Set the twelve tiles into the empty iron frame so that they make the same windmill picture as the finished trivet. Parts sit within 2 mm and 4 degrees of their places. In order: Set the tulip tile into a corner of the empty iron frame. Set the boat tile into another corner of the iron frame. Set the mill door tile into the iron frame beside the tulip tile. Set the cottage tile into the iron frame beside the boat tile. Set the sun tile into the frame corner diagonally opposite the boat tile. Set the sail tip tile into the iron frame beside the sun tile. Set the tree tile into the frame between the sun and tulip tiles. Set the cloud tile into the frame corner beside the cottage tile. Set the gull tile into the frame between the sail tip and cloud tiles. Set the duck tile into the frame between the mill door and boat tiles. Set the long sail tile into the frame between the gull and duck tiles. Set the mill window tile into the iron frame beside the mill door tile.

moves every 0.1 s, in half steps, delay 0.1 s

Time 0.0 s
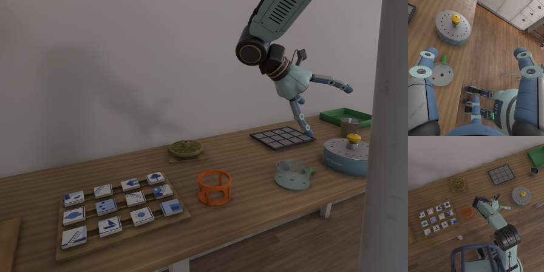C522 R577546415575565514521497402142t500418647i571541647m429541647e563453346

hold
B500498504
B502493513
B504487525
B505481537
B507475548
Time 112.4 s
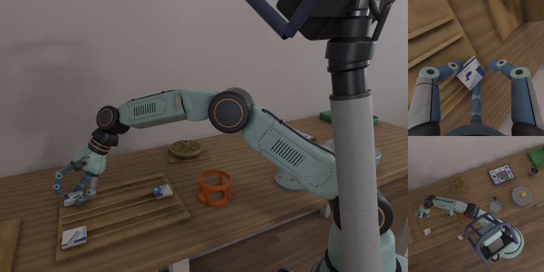C522 R401606406447580472424470557055t500464647i528516647m468520647e517543401

Rt500509497i491495496m512490495
Rt500511497i490494496m512490496
Rt500513497i491495497m513489496
Rm512487496
Rm511486496
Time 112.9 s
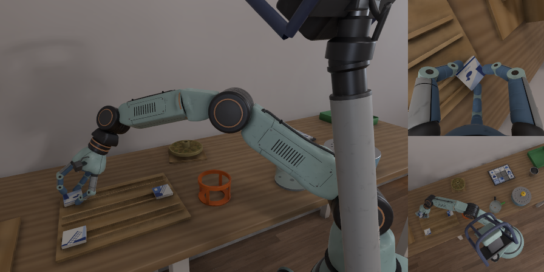C522 R401606406447580472424470557044t500465646i517510642m472521646e517543401

Rm510485496
R500496500
R502482500
R510468505
R537458520m510484495
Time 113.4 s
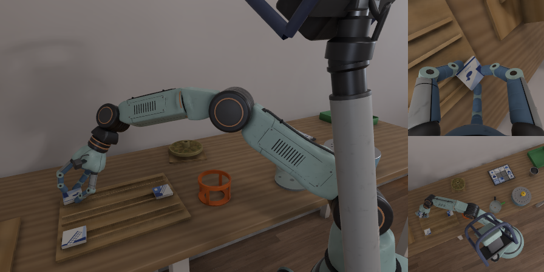C522 R402602407447580472424470557043t500465646i516510642m471521646e518542401

R566454536500500498500
R593458550
R609470557502502496500
R618480564
R620484564500500496500m510484495
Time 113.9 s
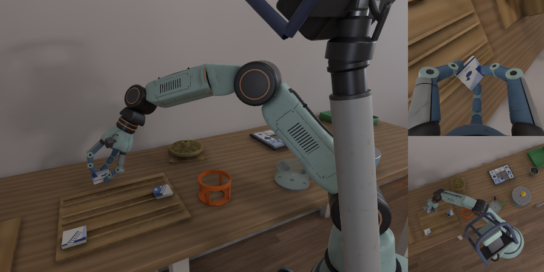C522 R427593420447581473424470558044t500465647i516510642m471520646e537524404

R620488564500500496500
R618490564502500496500
R620492566502500496500
R620494566m509484495
R618494566500500494500
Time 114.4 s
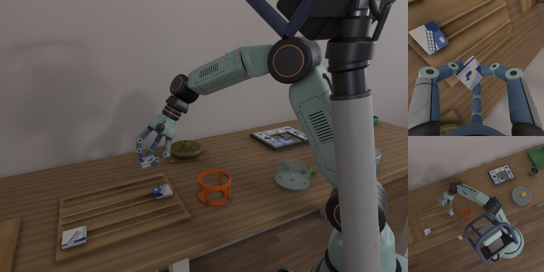C522 R459590437449582474424471558044t500465647i516510642m470520646e556513403

R618494564
R618496564502502496500
R620498566502502496500
R620500566
R618500566502500496500
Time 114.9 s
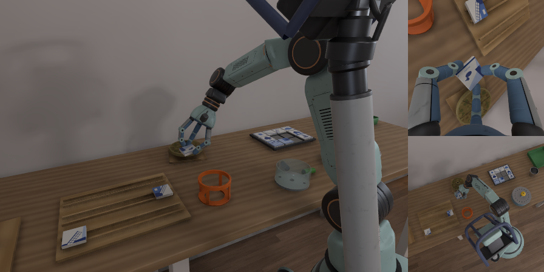C522 R492589454450583475424472558044t500465647i516510642m469519646e566509401

R618500566502500494500
R618500566
R620502566500500496500
R620502566502500496500
R620502566502500496500
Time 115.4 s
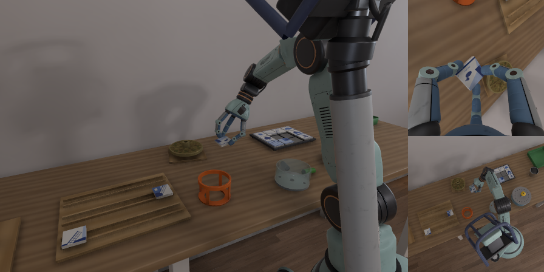C522 R524589471452585477423473558044t500465647i516510642m469519646e570509406

R618504566
R620504568500502496500
R622506568502502494500
R622508566
R622508566
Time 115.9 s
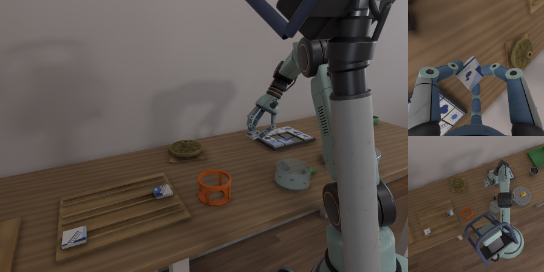C522 R556590489455586478423474559044t500465647i516510642m469519646e576514419

R620510566500500496500
R620514566502500496500
R618516566502500496500
R616520564
R605530557502502496500
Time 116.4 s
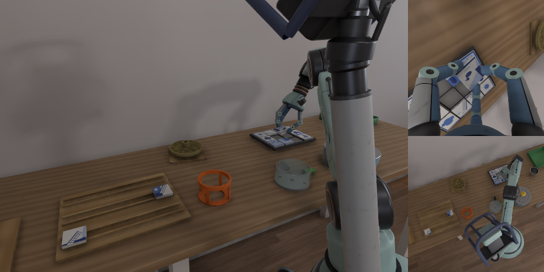C522 R591594507457588479423476559044t500465647i516510642m469519646e590525437

R587538546
R554538528
R523536514
R506524504
hold
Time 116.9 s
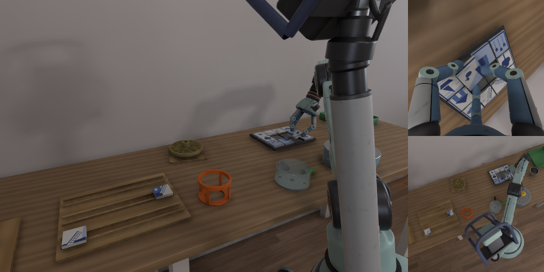C522 R601602513457588480423476559044t500465647i516510642m469519646e598534445

hold
hold
R498510498496502498500
R500520498494502498500
R500520498496502498500
R500514500
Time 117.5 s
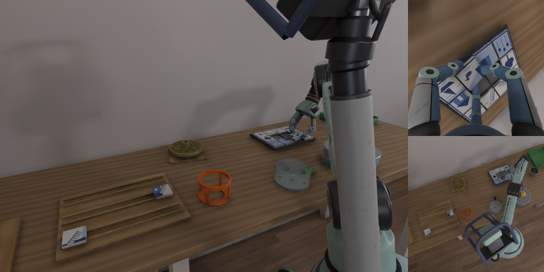C522 R601605512458588478423479560044t500465647i516510642m469519646e598535446

R500506500
hold
Rt501513496m510484496
hold
Rt500510497m508488497
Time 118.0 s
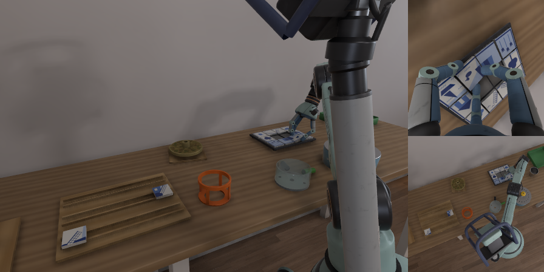C522 R601606512458588478423479561044t500465647i516510642m469519647e598535446

Rt500503499m503496499
Rt500499500i501501500m499500500
Rt500497500i503502500m498501500
Rt500496500i504502501m497501500
hold
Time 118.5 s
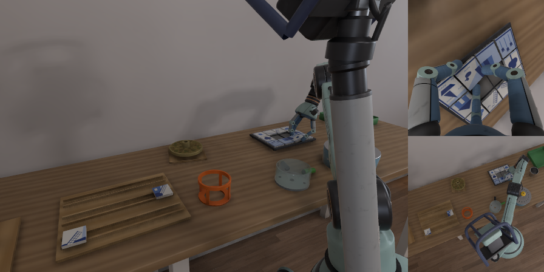C522 R601606512458588478423479561050t500462647i519511642m466520647e598535446

Rt500499500i506503501m499500500
Rt500501500i510506503m502499500
Ri510506503m502499500
Ri508505503m501499500
Ri505503502
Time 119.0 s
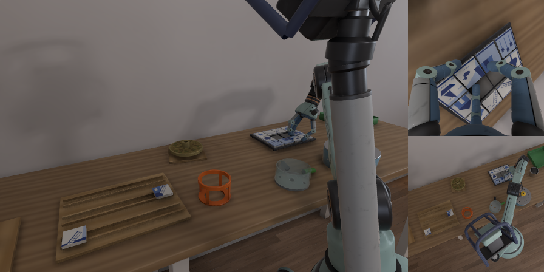C522 R601606512459588478423479561059t500461647i530517646m467520647e598535446

hold
Ri502501500
R500498500t500495500i506503500m496502500
R498484498
R494466496
R479448483m498501500
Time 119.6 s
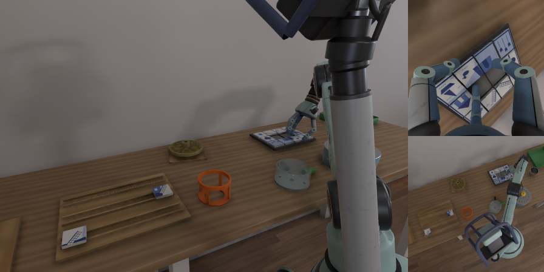C522 R600603512459588478423479561069t500457647i537521647m463521647e597534445

R458438465500500502500
R431444445
R412456430
R403466422
R401474419498500502500
